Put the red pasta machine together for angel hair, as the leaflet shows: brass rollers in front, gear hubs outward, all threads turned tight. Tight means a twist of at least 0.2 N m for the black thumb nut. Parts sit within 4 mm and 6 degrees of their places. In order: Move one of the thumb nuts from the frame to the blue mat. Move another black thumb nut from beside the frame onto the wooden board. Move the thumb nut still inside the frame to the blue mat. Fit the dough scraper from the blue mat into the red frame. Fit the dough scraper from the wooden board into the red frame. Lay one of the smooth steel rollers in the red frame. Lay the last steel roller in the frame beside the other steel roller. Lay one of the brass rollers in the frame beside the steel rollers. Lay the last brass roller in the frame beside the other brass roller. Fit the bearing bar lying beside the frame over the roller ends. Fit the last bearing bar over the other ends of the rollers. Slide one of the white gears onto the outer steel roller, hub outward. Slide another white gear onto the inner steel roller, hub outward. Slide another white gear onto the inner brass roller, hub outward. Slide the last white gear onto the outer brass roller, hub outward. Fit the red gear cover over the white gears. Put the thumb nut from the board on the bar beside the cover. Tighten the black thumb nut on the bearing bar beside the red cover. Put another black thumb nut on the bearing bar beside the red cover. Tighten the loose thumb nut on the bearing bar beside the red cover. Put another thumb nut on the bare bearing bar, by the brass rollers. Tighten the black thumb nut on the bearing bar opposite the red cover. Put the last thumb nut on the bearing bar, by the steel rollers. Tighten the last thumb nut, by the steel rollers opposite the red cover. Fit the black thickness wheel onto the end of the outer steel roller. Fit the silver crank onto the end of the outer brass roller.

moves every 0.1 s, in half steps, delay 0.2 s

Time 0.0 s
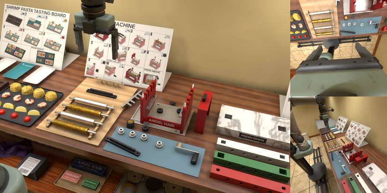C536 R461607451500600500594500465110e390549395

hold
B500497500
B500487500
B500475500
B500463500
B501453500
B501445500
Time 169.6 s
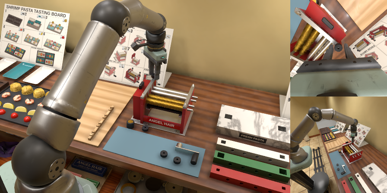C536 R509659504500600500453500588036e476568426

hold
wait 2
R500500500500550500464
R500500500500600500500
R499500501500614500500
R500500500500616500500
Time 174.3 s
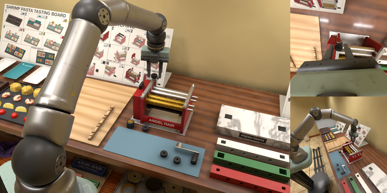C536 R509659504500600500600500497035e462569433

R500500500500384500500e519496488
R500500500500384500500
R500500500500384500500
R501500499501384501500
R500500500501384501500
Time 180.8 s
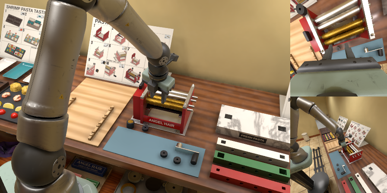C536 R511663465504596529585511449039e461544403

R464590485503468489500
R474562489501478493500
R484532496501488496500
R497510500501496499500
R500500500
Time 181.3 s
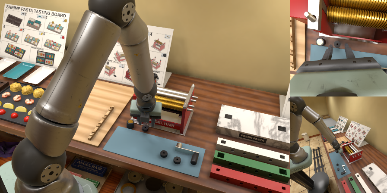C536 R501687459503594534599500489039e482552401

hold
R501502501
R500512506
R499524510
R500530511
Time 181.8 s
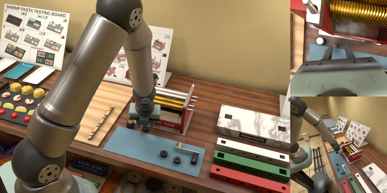C536 R500689459503594534600500491039e484553400

R502526510
R500516506
R500504503
hold
R500500500499500501461
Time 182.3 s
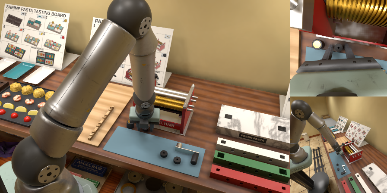C536 R500695461503594534600500491039e489558403

hold
hold
hold
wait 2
R503468500
R508434500
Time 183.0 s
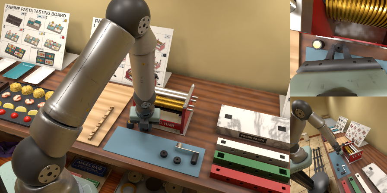C536 R500695461503594534600500491025e488558404

R523408502
R538398506500496500500
R541396509497478497500
R537404510491454495500
R523434514486428492500
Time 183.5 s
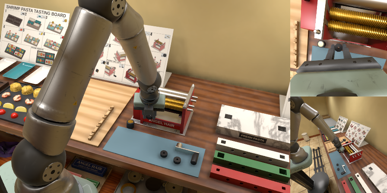C536 R505676462502594534600500492025e473547400

R507466515483408489500
R499484516483398489500e516518524
R496488516486396492500e518520528
R496490516487396496500
R498492514489396500500
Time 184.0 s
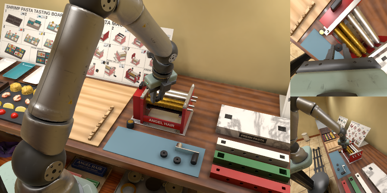C536 R510660465491598519580496560025e471546400

R495490514492396506500
R495488514495396511500
R496488516495398517500
R495490514495400520500
R479490510495404520500
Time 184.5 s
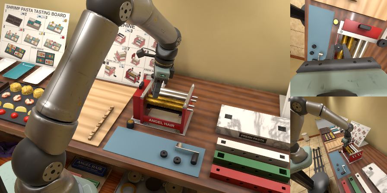C536 R509657469481598495491504600025e479553406

R463490507495416517500
R449494504497446511500
R448498500500476506500
R466498498
R487500499
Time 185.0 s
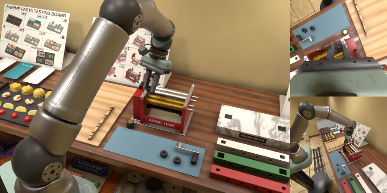C536 R502655472479594473422500563025e483560412

hold
R501500499500500500500
hold
R501504501
R500510500
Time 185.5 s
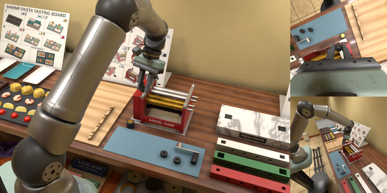C536 R497655471479594473420500560025e482558412

R500512500
R500512500
R500510500
R500510500
R500512500
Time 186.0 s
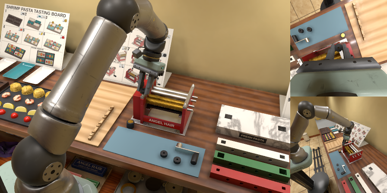C536 R497657471479594473420500560025e482559412

R500512500
R500500500
hold
hold
hold
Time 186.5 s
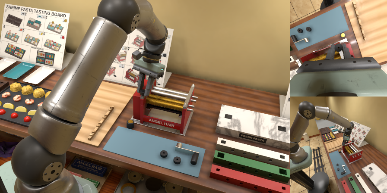C536 R497658471479594473420500560025e482560413

hold
hold
R500500500500500500512
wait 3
R501502501517500485500
R501502501533500474500
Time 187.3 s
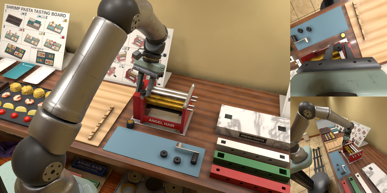C536 R497658471479594473420500560037e482560413

R500498500537500472500
R503500503532502475500
R501500501519500485500
hold
hold
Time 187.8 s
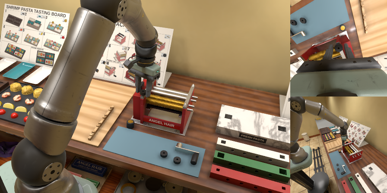C536 R498659472498600497421500561037e474549403

hold
R500500500500550500463
R500500500500600500500
R499500501500616500500
R500500500500618500500
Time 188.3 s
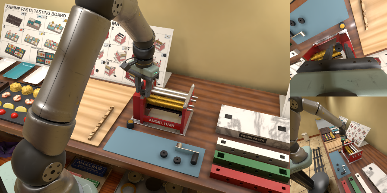C536 R498659472500600500431500572037e472548403

R500500500500616500500
R500500500500616500500
R500500500500616500500
R500500500500616500500
R500500500500616500500
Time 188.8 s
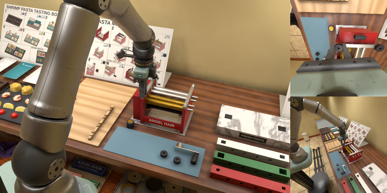C536 R498659472500600500534500594026e465547406

R500500500500616500500e467502518
R500500500500618500500
R500500500500618500500
R500500500500616500500
R500500500501616499500
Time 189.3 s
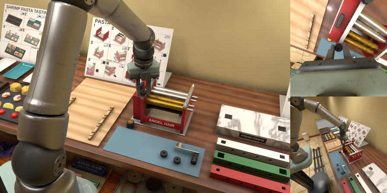C536 R498659472500600500600500510026e457547411

R500500500501616499500
R500498500500616500500
R500498500500616500500
R500498500501616499500
R500498500500616500500e465512522
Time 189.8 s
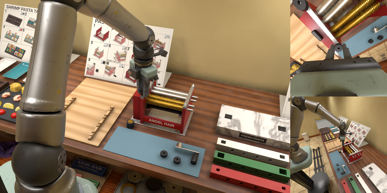C536 R497659472500600500552500415026e450549415

R500498500500616500500
R500498500501616499500
R500498500501618499500
R501498499500618500500
R501498499501616499500
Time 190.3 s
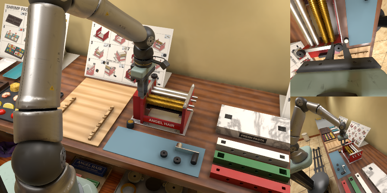C536 R497659472500600500446500416026e441552420

R501498499501616499500
R500498500500608500500e462528525
R500498500499568499500
R500498500499514499510
R500498500500454500509
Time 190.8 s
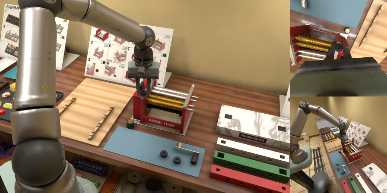C536 R498659472500600500400500510026e431558427

R500498500500406500500
R500500497499386499500
R500502497499382499500
R500500500500384500500
R501500501500384500500
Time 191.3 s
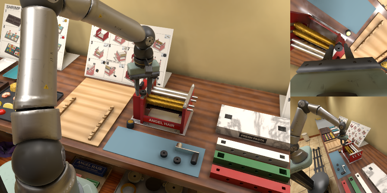C536 R498659472501600500408500461035e436555424

R500500500500384500500
R499500499499384501500
R500498500499384501500
R500500500500384500500
R500500500500384500500e524492487
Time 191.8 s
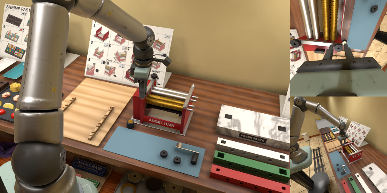C536 R498659472500600500495500400035e445550417

R500500500500384500500
R499500501500384500500
R500500500499384499500
R500500500499384499500
R500500500499384501500
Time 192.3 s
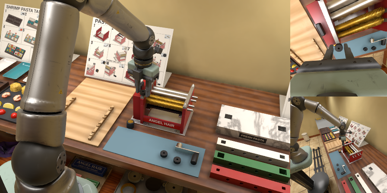C536 R497659472500600500588500452035e453548413

R501500499499384501500
R500500500500384500500
R499500501500384500500
R500498500500382500500
R501500499500384500500
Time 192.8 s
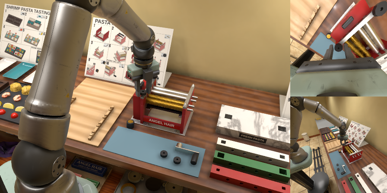C536 R498659472500600500582500558035e461547409

R500500500500384500500e521502490
R500500500500384500500
R500500500500392500500
R501500499500434500500
R500500500500486500465
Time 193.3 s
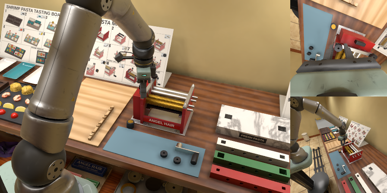C536 R498659472501600500483500599035e468547405

R499500501500546500500
R500500500500594500500
R500500500500614500500
R500500500500616500500
R500500500500618500500
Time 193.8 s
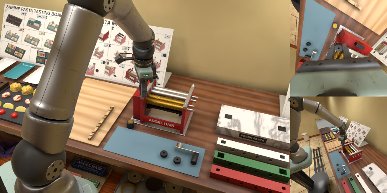C536 R498659472501600500491500600025e468547405

R500500500500618500500
R500500500501616499500
R500500500501616499500
R500500500501616499500e468502516
R500500500501616499500
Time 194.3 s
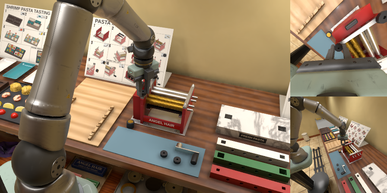C536 R498659472500600500586500552025e461547409

R500500500501616499500
R500500500501616499500
R500500500501616499500
R500500500501618499500
R500500500500616500500
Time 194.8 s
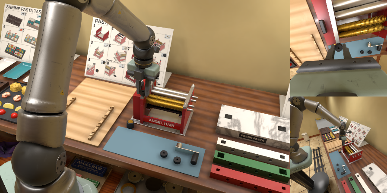C536 R498659472500600500584500446025e453548413

R500500500500616500500e462512522
R500500500500616500500
R500498500500616500500
R500498500500618500500
R500498500501616499500
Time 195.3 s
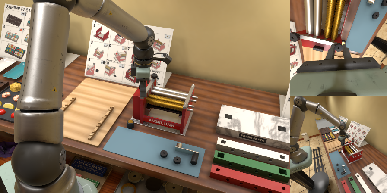C536 R498659472500600500488500401025e444551418

R500498500501616499500
R500498500500618500500
R500498500500616500500
R500498500501608499500
R500498500501568499500
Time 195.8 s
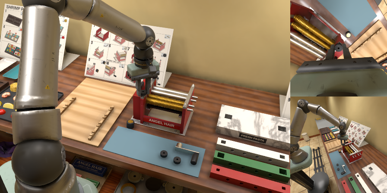C536 R498659472500600500405500468025e435555424

hold
hold
hold
hold
hold
R500496500499500499500
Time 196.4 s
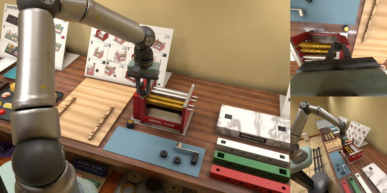C536 R498659472500600500402500519025e431558427

hold
hold
R500496500501450499510e507490493
R500496500500400500500
R499498499499386499500
R500502500499384499500
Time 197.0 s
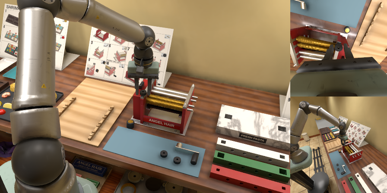C536 R498659472500600500400500493035e432558426

R500500500500384500500
R501498499500384500500
R499500499500384500500
R500500500499384501500
R501500501499384501500
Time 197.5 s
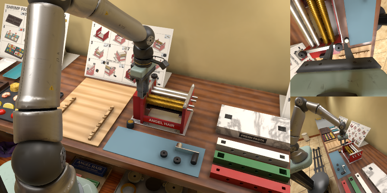C536 R498659472501600500462500407035e441551420

R500500500500384500500
R499500499500384500500
R500500500500384500500
R501500501500384500500e522496485
R500500500500384500500
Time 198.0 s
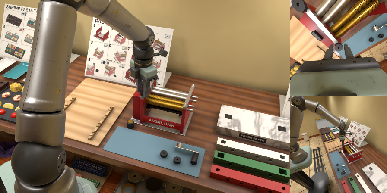C536 R497659472500600500567500426035e450548414

R499500499499384499500
R501500499499384499500
R500500500499384501500
R499500501499384501500
R500500500500384500500
